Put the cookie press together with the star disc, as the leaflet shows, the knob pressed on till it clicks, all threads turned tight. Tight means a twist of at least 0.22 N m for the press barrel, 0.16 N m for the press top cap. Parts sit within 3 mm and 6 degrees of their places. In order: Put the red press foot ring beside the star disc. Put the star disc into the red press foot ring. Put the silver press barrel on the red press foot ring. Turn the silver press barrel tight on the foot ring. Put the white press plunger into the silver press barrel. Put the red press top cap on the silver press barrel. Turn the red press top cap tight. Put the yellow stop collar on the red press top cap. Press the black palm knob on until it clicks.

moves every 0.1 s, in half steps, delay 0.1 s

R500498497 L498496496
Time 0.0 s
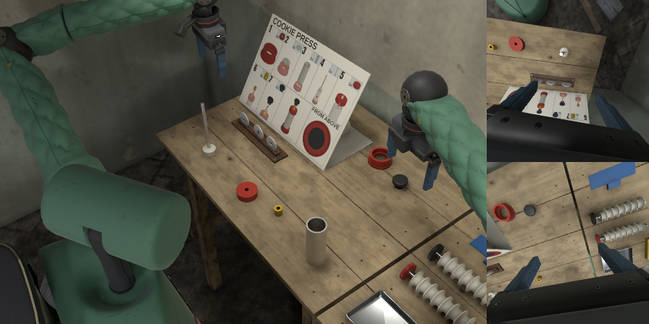C544 R577726469500600500548500413110e601689346 L463713564500600500452500587110e341675536

B499496501
B498486503
L500494494 B496472507
R501494490 L501492490 B493459510
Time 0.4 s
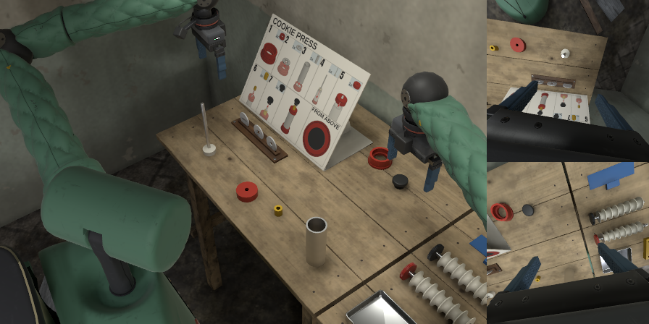C544 R578726466500600499549499413110e603689341 L463713560500600499451501587110e342675529

B492449512
B492443514
B491440514
B491442513
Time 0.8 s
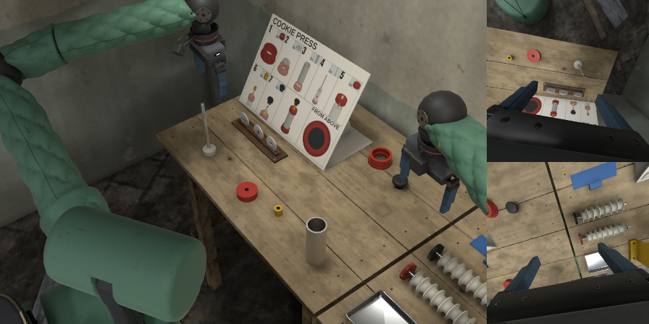C544 R583725448500600500553500415110e613689326 L464712537500600500447500585110e344675503

B492447512
B493456510
B494468507
B497481504
